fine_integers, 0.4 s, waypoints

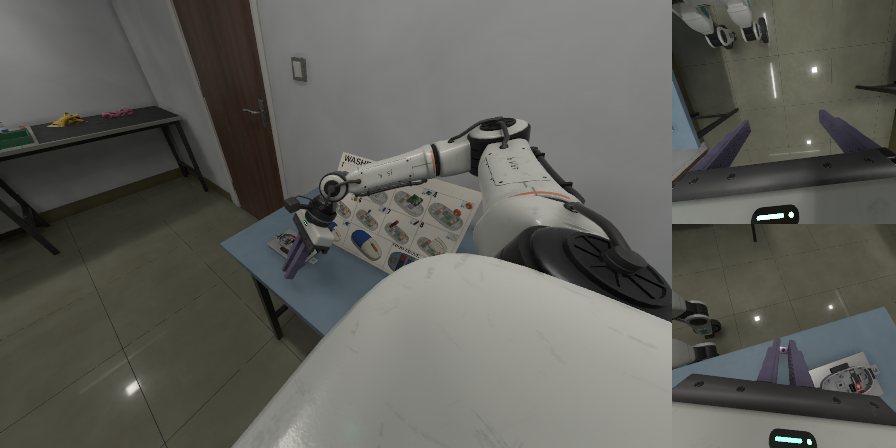R 448 -286 84, 24 47 -85, 89 -46 0, 15. L 518 321 419, 0 0 -100, 0 100 0, 128. Base. Head -52 40. Camera 123 -67 555, 47 -61 -64, -79 -61 0
44763,-28612,8363,-23691,-14421,-6706,1508,51825,32094,41873,-19,31416,-52,12800,0,0,0,-9143,6967

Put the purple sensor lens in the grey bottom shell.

44600,-28736,8461,-23684,-14414,-6771,1112,51842,31865,42044,-16,31413,-4,12800,885,12,340,-9143,6966
